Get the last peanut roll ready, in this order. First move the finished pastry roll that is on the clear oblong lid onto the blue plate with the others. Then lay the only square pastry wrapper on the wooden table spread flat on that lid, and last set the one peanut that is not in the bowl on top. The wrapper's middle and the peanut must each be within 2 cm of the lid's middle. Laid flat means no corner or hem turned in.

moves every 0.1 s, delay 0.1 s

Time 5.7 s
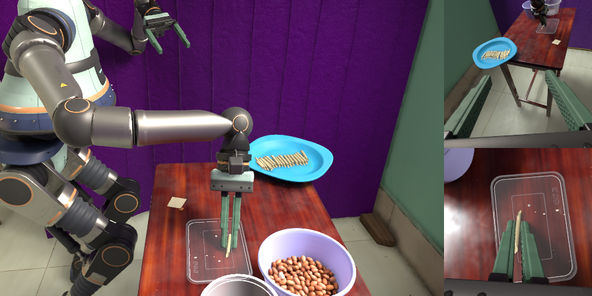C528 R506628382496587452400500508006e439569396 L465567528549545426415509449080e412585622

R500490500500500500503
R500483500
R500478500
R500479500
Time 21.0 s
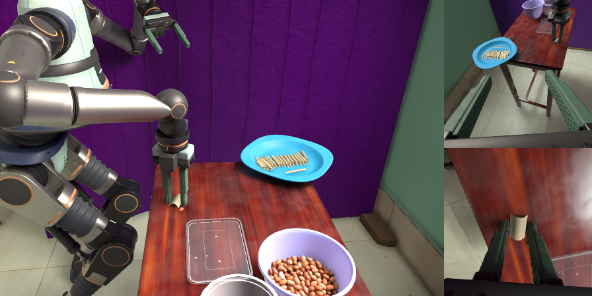C528 R476629418500600500597500476026e417553382 L465567528549545426415509449080e412585622

R501500500
R502495500
R501491500
R500491500500503500500
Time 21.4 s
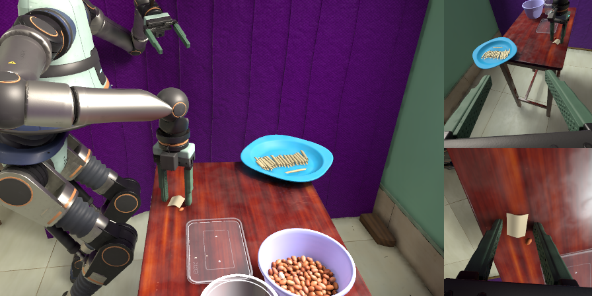C528 R476628418500600500597500476046e417553382 L466567528549545426415509449080e412585622

R500495500500521500500
R500498500500541500500
R499500500501551501500
R500500500501552501500
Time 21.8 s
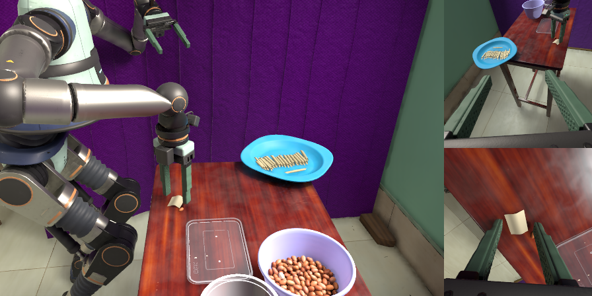C528 R476626418500600500579500439046e417553382 L465567528549545426415509449080e412585622

R500500500500552500500
R500500500500552500500
R500500500500551501500
R500500500500549501500
